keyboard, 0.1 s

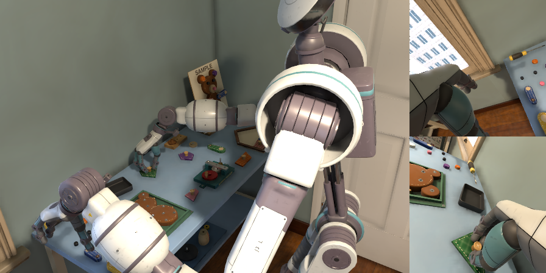R -295 1015 1515, -1 100 0, -92 -1 -39, 19, tips 22 37 154, 33 76 155, 9 77 154. L -423 805 847, 0 100 0, 94 0 -34, 119, tips 21 13 152, 30 -130 154, 6 -130 154. Base. Camera 1045, -2 50 87, 100 4 0

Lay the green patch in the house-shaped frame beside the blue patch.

R> x11 thumb 0 2 0 index 0 -2 0 middle 0 -2 0
